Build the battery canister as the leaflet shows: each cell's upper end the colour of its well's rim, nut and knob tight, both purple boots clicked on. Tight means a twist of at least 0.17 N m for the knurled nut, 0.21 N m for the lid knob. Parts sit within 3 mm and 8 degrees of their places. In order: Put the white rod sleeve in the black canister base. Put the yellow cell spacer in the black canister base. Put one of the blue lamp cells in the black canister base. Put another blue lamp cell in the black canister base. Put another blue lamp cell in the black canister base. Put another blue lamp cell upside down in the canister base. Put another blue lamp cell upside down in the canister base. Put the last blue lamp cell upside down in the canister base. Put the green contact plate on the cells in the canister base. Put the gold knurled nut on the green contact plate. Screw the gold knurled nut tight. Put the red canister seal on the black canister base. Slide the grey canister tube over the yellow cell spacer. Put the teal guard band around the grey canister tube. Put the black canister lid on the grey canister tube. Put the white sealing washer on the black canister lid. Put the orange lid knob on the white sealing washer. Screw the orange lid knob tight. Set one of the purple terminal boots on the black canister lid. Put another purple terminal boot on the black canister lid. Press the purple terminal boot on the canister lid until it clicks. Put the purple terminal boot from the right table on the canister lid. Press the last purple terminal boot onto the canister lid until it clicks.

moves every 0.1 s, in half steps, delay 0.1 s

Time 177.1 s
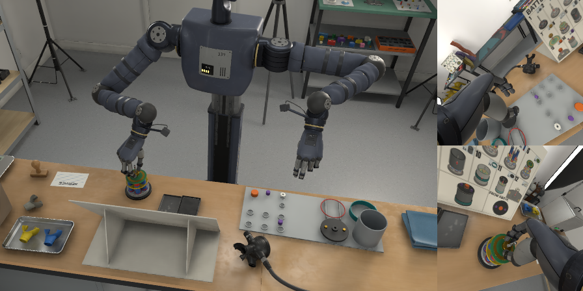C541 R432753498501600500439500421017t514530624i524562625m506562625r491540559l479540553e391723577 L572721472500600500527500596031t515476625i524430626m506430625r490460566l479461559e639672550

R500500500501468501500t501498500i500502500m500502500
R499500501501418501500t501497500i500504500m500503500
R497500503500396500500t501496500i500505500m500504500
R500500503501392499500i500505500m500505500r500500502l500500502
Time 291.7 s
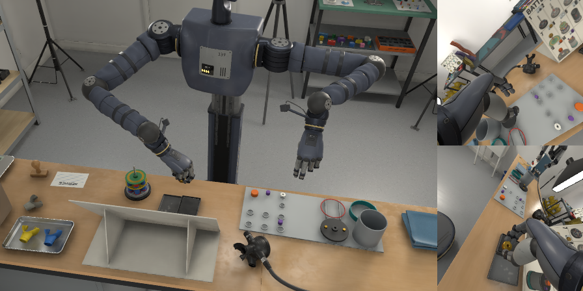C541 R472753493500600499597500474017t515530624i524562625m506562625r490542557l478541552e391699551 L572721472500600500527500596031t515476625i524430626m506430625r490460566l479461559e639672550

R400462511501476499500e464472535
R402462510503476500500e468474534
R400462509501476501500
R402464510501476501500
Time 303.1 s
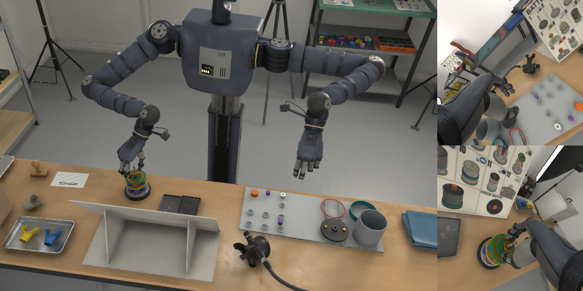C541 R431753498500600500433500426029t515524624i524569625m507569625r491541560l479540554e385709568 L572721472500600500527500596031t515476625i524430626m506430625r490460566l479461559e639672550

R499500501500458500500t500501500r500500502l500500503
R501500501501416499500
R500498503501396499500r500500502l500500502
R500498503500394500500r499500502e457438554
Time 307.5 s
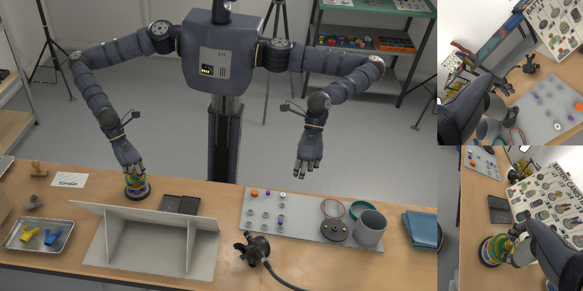C541 R431753498499600500574501433030t515524624i524569625m506570626r490540563l478539559e374692580 L572721473500600500527500596031t515476625i524430626m506430625r490460566l479461559e639672550

R501498499500410497500t500506500i500495500m500494500r500500502
R500500500500402500500
R500500500500414500500i500495500m500494500e535506431
Ri500495500m500494500
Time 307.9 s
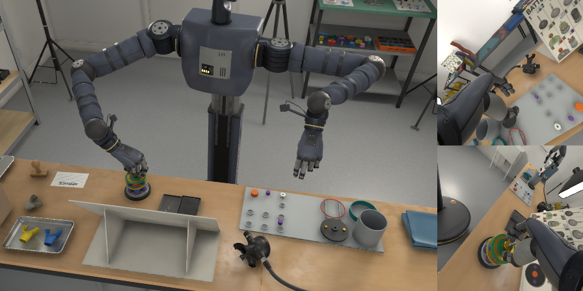C541 R432753498500600500600500496022t515528625i524565625m506565626r490540566l478539559e379695568 L572721472500600500527500596031t515476625i524430626m506430625r490460566l479461559e639672550

R501500499501510501500t500500499i500495500m500494500
R499500501501558501500t500502499i500499499m500498499
R497500503499588501500t501508498i499498499m500498498r500500499
R497500503499592501500t502514497i499496498m500496497r500500497l501500498e468484566
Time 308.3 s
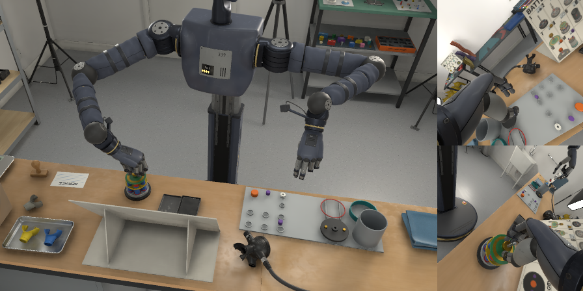C541 R432753498500600500600500494020t515527624i524562626m507561626r490540566l478539559e379695568 L572721472500600500527500596031t515476625i524430626m506430625r490460566l479461559e639672550

R499500501500588500500t502516496i499493498m499492496
R500500500500582500500r500500497l501501497
R501500501500576500500r500500497
R501500501497572500500t502513496r500500497l501500498e497518527
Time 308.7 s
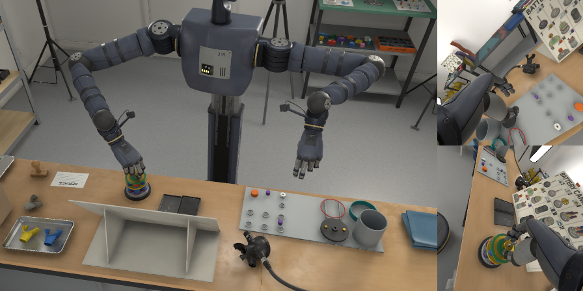C541 R432753498499600501574501433017t515530624i524562625m506562625r490540563l479539557e374691580 L572721472500600500527500596031t515476625i524430626m506430625r490460566l479461559e639672550

R501500501497574500500r500500497l500500498
R500500500500576500500r500500497l500500498
R500500500500580500500
R500500500499592501500r500501498l500501498
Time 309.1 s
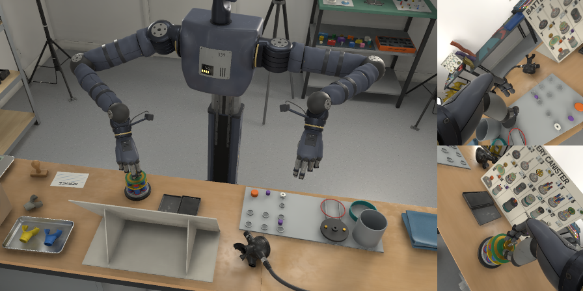C541 R432753498500600501527500404017t514530624i524562625m506562625r490540560l479540554e374696583 L572721472500600500527500596031t515476625i524430626m506430625r490460566l479461559e639672550

R501500499499602501500
R500500500500606500500
R500498500501594501500t502509498i499496499m500495498l500500499
R500500500503556503500t500502500i500499500m500499500l500499500
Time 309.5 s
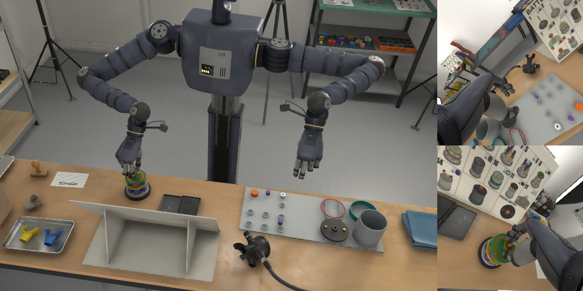C541 R432753498501600499454500411017t514530624i524562625m506562625r490541558l479541552e381707574 L572721473500600500527500596031t515476625i524430626m506430625r490460566l479461559e639672550

R500500500501522501500t500499500i500501500m500501500l500500501
Rt500498500i500503500m500503500r500500501
R500500503501502501500t501497500i500504500m500504500
R500500500t501496500i500504500m500504500
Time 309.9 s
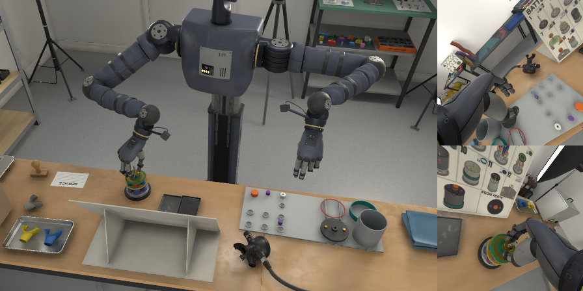C541 R432753498501600499433500426020t514528624i524563625m506564626r490541558l478541553e386711569 L572721472500600500527500596031t515476625i524430626m506430625r490460566l479461559e639672550

Rt500498500i500503500
Rt500499500i500503500m500503500r500500502l500500501
Rr500500503l500500502
R499500501500486500500r500500504l501497503
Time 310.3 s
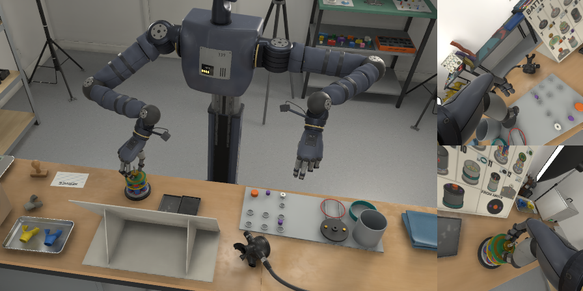C541 R432753498500600500433500426028t514525624i524568625m506568626r490541559l478541553e386711568 L572721472500600500527500596031t515476625i524430626m506430625r490460566l479461559e639672550

R500500500500444500500r499500504l501498503e464466538
R500500503500408500500t501499500l501499504
R500498503500394500500r500500502
R500498503501396499500r500500502e459440550
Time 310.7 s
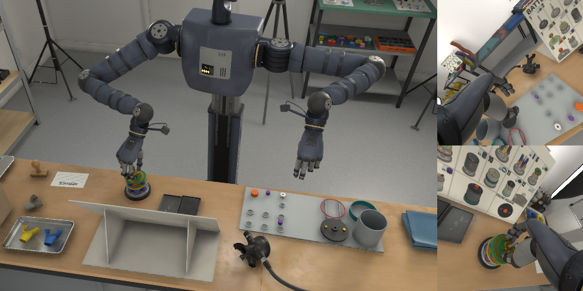C541 R432753498499600501465500406029t514525624i524569625m506570626r490541564l479539557e380705575 L572721472500600500527500596031t515476625i524430626m506430625r490460566l479461559e639672550

R499498501500408497500l500500501
R499498499500418497500
R500500497499422499500
R499498499499426499500
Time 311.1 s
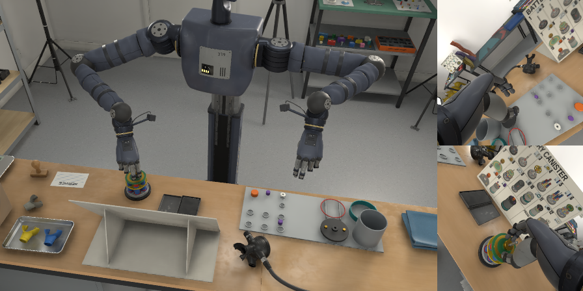C541 R432753498499600501536502407030t515524624i524569625m506570626r490541566l479539559e374695583 L572721472500600500527500596031t515476625i524430626m506430625r490460566l479461559e639672550

R497498500500426497500
R500500500500424497500
R501500499499418499500e515504457
R501498499500412500500t500504500i500496500m500495500
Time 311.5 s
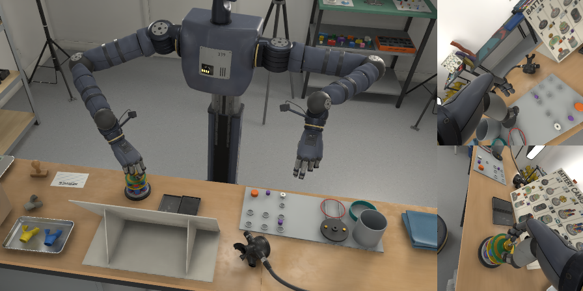C541 R431753498499600500581501441030t515524624i524569625m506570626r490541566l479539559e374693579 L572721473500600500527500596031t515476625i524430626m506430625r490460566l479461559e639672550

R501498499500404500500t500505500i500495500m500494500
R500500500500404500500i500495500m500494500
R500500500501442499500t500504500i500495500m500494500
R501500501501492499500t500499500i500495500m500494500
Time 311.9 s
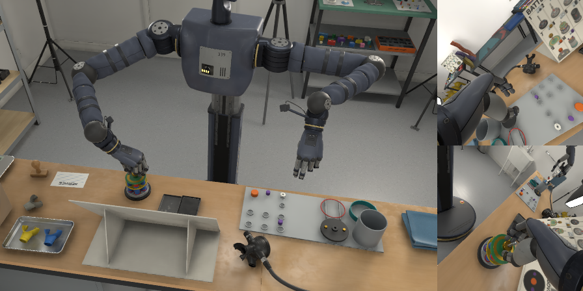C541 R432753498500600499600500507021t515528624i524565625m506564626r490541566l479539559e380695565 L572721472500600500527500596031t515476625i524430626m506430625r490460566l479461559e639672550

R500500503500546503500i500497500m500497500e480492534
R499502501500586503500t500507498i499498499m500498498
R497500503500596500500t501512497i499496498m500496497r500500497l500500498
R499500501499592499500t501516496i498494498m500493496l501500497
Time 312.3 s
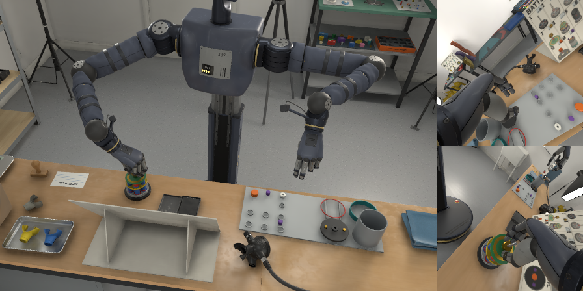C541 R432753498499600500598501481019t515527624i524561626m506561626r490541566l479539559e378694571 L572721472500600500527500596031t515476625i524430626m506430625r490460566l479461559e639672550

R500500500499586499500t502513497r500500497
R501500501500578500500i499493498m500491497r500500497l501501497
R501500501499574501500e496512525
R501500501499576501500r500500497l500500498
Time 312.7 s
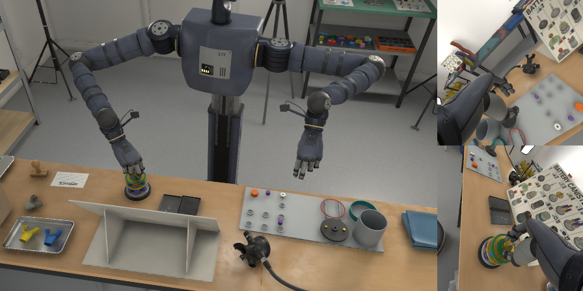C541 R432753498500600501566501425017t515529624i524561625m506562625r490541562l479539556e373692581 L572721472500600500527500596031t515476625i524430626m506430625r490460566l479461559e639672550

R500500503500578500500r500501497l500500498
R501500501500580500500
R501500501499590501500r500501497l500501498
R501500501499600501500
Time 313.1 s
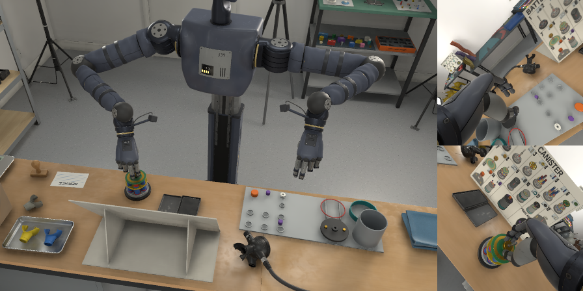C541 R432753498500600501513501401017t514529624i524561625m507562626r490541559l479540553e375698582 L572721472500600500527500596031t515476625i524430626m506430625r490460566l479461559e639672550

R501500501500604500500
R501500501501596501500t502509498i499496499m499494498r500501499
R501500501500562503500t500503499i500499499m500498499r500500501
R501498501500516503500t500499500i500501500m500501500
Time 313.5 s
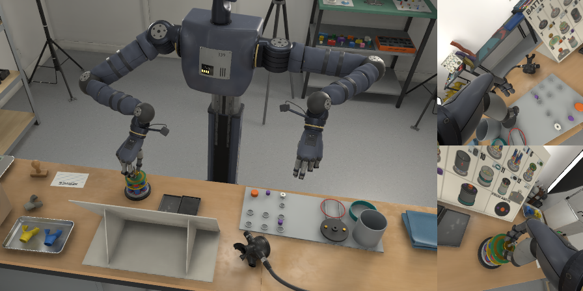C541 R432753498501600500442500419017t515529624i524561625m506562626r490542557l478540552e384710571 L572721472500600500527500596031t515476625i524430626m506430625r490460566l479461559e639672550

R501500501501456501500t500498500i500502500m501502500
R501500501503412500500t500497500i500503500m500503500
R500500503503396500500t500496500i500506500m500505500l500500501e448440562
R500500503500394500500t500496500i500506500m500507499r500500503l500499504
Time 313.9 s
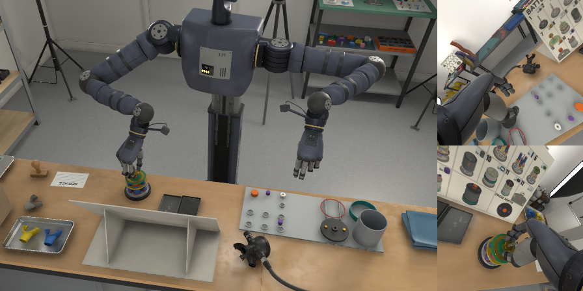C541 R432753498500600500463500407022t514527624i524564625m507565626r490542558l478540552e381707575 L572721472500600500527500596031t515476625i524430626m506430625r490460566l479461559e639672550

R500500500499404499500t501499500m500504499r500500504l500499503e468444536
R499498499500416497500i499502500r500499503
R499498499499424499500r500500502l500500502
R497500500499426499500m500499500r500500502
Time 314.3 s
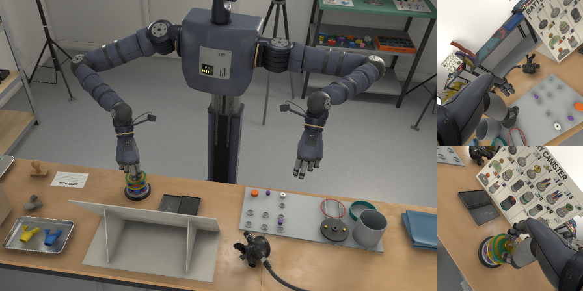C541 R432754498499600501534501406030t515524624i524569625m507570625r490541561l478539555e374695583 L572721473500600500527500596031t515476625i524430626m506430625r490460566l479461559e639672550

R497498500500426500500r500500503
R499498499501422499500l501500502
R501500499501418499500r500500502
R501500499499414499500t500503500i500497500m500497500r500499502l501500502
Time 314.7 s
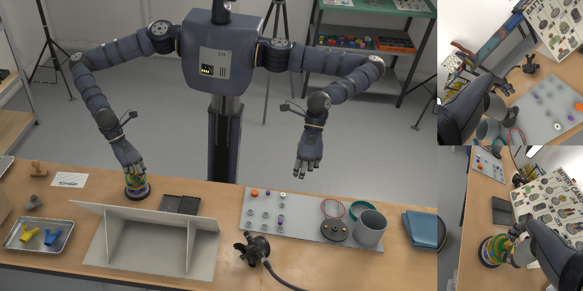C541 R431753498499600501580501440029t515525624i523569625m507569625r490541564l478539557e374693579 L572721473500600500527500596031t515476625i524430626m506430625r490460566l479461559e639672550

R501498499499406499500t500504500i500496500m500495500
R500498500500402500500t500504500i500496500e537506424
R500500500500438500500t500504500i500496500m500495500
R501500499501488501500t500499500i500496500m500495500
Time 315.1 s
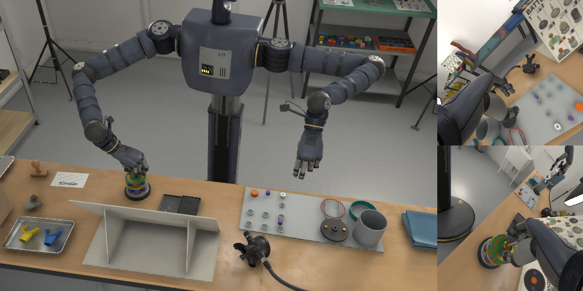C541 R432753498500600499600500506023t515528624i523566625m507565625r490540566l479539559e380696566 L572721472500600500527500596031t515476625i524430626m506430625r490460566l479461559e639672550

R501500501501540501500i500496500m500495500
R500500503500582500500i500495500m500499500
R497500503500594500500t500501500i500499500m500499500
R497500503500592500500t500507499i500499500m499497499r500500499
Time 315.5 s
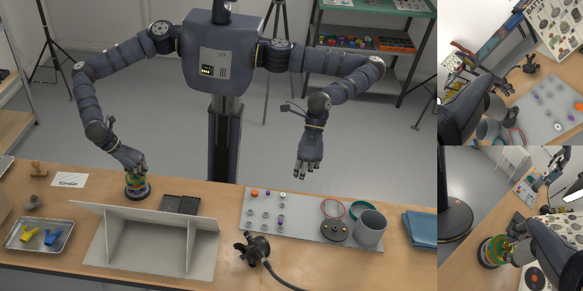C541 R432753498500600500598500483020t515526624i524562625m507561626r490540566l479539559e378695571 L572721472500600500527500596031t515476625i524430626m506430625r490460566l479461559e639672550

R497502500499588501500t501512497i499496498m499493497r500500497l500500498e479478546
R499502499499582501500t501515496i499494498m499491496e487494539
R497500500499578499500m500491496r500500497l501500497e497520532
R497500500499578499500i499494498m500490496r500500497
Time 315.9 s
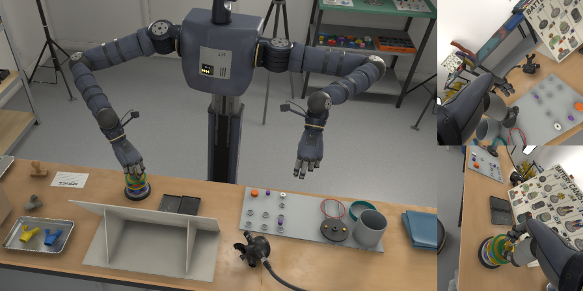C541 R432753498499600501567501426017t516529624i524561625m506562626r490540564l479540558e374693581 L572721472500600500527500596031t515476625i524430626m506430625r490460566l479461559e639672550

R499500501499578501500l501500498
R499500501499580501500r500500497l500500498
R499500501500590500500l500500498
R499500501500600500500r500500497l500500498
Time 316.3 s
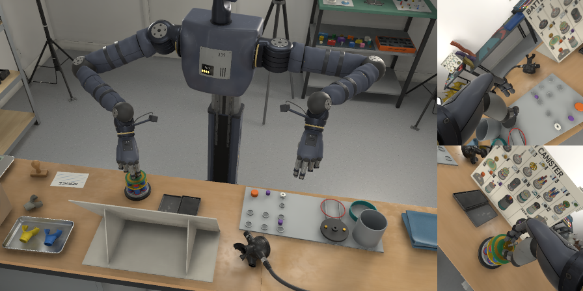C541 R432753498500600500513500401017t516530624i524561625m507563626r491540561l479540555e375699583 L572721472500600500527500596031t515476625i524430626m506430625r490460566l479461559e639672550

R499500501500606500500
R499500501501598501500t500509498i499496499m499493498l500500499
R500500503501560501500t500503500i500499500m500498500r500500501l500500501
R500500503501524501500t500499500i500501500m500501500
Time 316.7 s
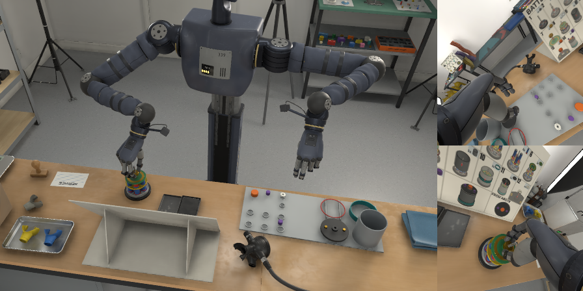C541 R432753498501600499441500419017t516529624i524561625m507562626r491540558l479540553e385711572 L572721472500600500527500596031t515476625i524430626m506430625r490460566l479461559e639672550

Rt500498500i500502500m500502500
Rt500497499i500503499m500503499
Rt500496500i500505500m500505500
Rt499497500i500506500m500505499r500500503l500500502
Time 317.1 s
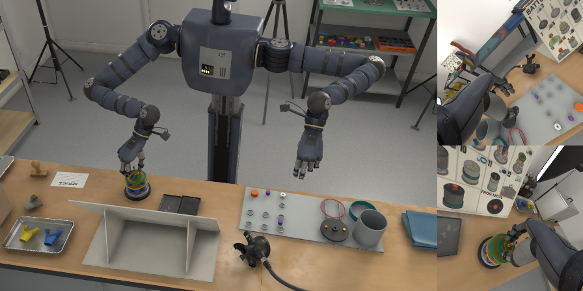C541 R432753498500600500433500426022t516527624i524564625m506565626r491540560l479540554e387713569 L572721472500600500527500596031t515476625i524430626m506430625r490460566l479461559e639672550

Rl501499503
Ri500502500
R500500500500490500500r499500502l500499502
R501500499500450500500r499500502l500500502e469470531
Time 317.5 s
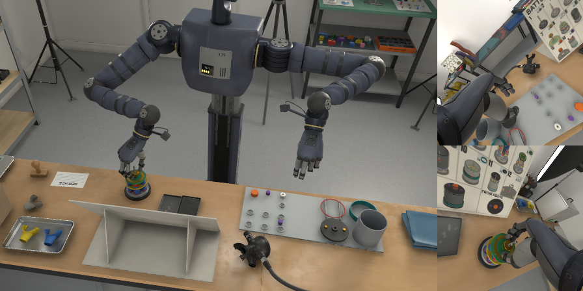C541 R432753498500600500433500426030t515524624i524570625m506570625r491539562l479539557e387713569 L572721472500600500527500596031t515476625i524430626m506430625r490460566l479461559e639672550

R500500500500412500500m500499500
R499498501500396500500r500500502
R500498503500394500500r500501502l500500501e456436550
R499498501499406499500
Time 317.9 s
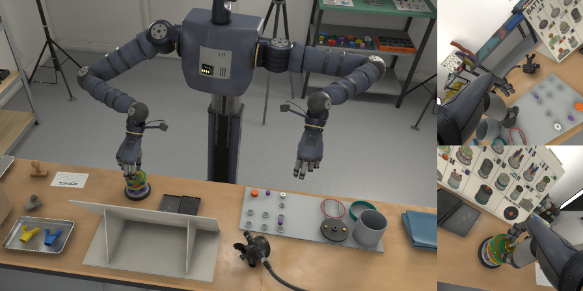C541 R432754498499600501483501401030t515524624i524570625m506569625r490539565l479539559e378704579 L572721472500600500527500596031t515476625i524430626m506430625r490460566l479461559e639672550

R499498499500418497500
R499500499500422497500
R499498499499424499500
R497498500499426499500
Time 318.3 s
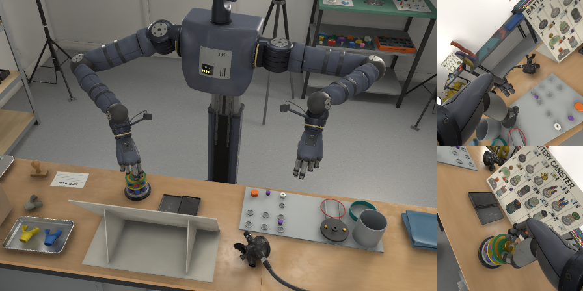C541 R432754498499600501548501412030t515524624i524570625m506569625r490540566l479539559e374695583 L572721472500600500527500596031t515476625i524430626m506430625r490460566l479461559e639672550

R499500499500424497500
R499500499500418497500
R501498499499414499500t500503500i499497500m500497500
R501498499500406500500t500504500i499495500m500495500e531510432
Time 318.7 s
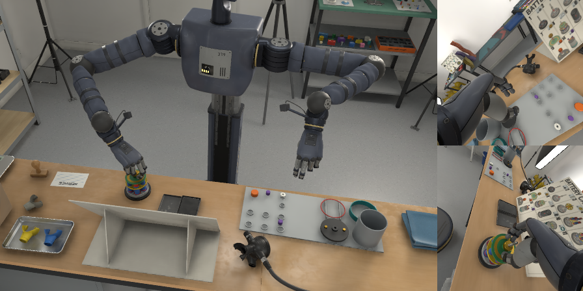C541 R432754498500600500589500454030t515524624i524570625m506569625r490540566l479539559e375695577 L572721473500600500527500596031t515476625i524430626m506430625r490460566l479461559e639672550

R501500499500402500500t500504500
R501500499500438500500t500504500i500495500m500495500
R500500500501488501500t500499500i500495500m500495500
R500500503501540501500i500495500m500495500e481492530
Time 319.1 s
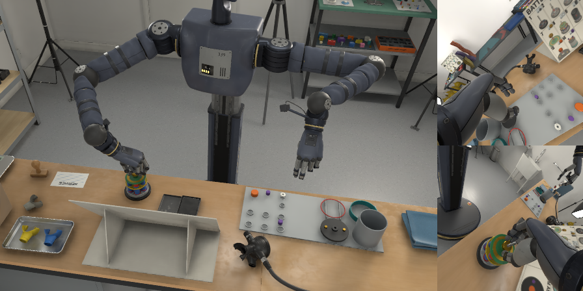C541 R432753497500600500599500514022t515527624i523564625m506564625r490540566l479539559e382697564 L572721472500600500527500596031t515476625i524430626m506430625r490460566l479461559e639672550

R500500503499582501500i501500500m500495500
R497500503499594501500t500502500i500499500m500499500
R496500501499592499500t501508498i500497499m500497498r500500499
R497502500499586499500t501512497i499494498m499494497r500500497l501500498
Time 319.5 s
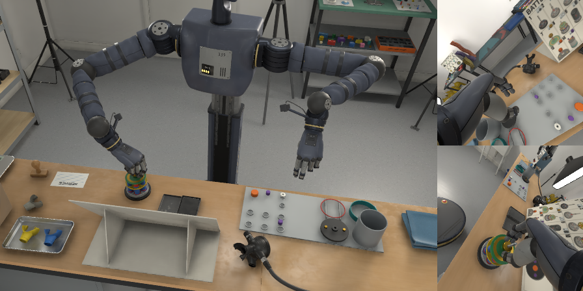C541 R432753498499600500594501466021t515526624i524562626m507561626r490540566l479539559e376695574 L572721473500600500527500596031t515476625i524430626m506430625r490460566l479461559e639672550

R500502500500580500500t501515496i499493497m499492496e489504539
R501500501500576500500t501513497r500500497l501501497
R500500503499576501500m500492497r500500497e502520520
R500500500499580501500t502513497i499494499r500500497l501500497
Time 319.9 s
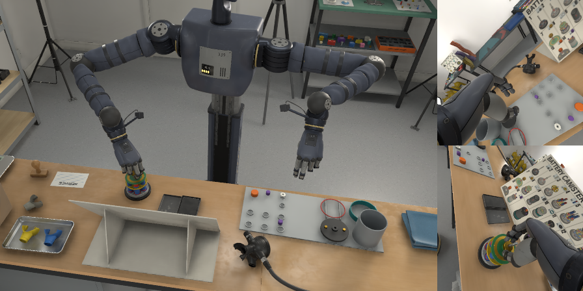C541 R432754498500600501556501417017t514529624i524560625m506561625r490540563l479539557e374695583 L572721472500600500527500596031t515476625i524430626m506430625r490460566l479461559e639672550

R500500500500584500500r500500497l500500498
R501500501500592500500
R501500501499600501500i498493498r500501497l500500498
R500500500499604501500
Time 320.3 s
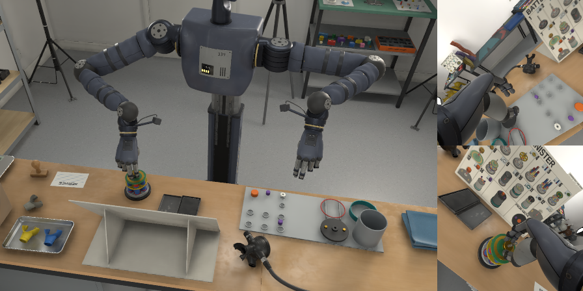C541 R432753498501600501495501400017t514529624i524561625m507562626r490540560l479539554e377703581 L572721472500600500527500596031t515476625i524430626m506430625r490460566l479461559e639672550

R501500501501596501500t502509498i499495499m499494498l500500499e555550432
R501500501501562501500t500503499i500499499m500498499r500499501l500500501
R501500501501514501500t500499500i501501500m500501500
R501500501501456501500t500498500i500503500m500503500
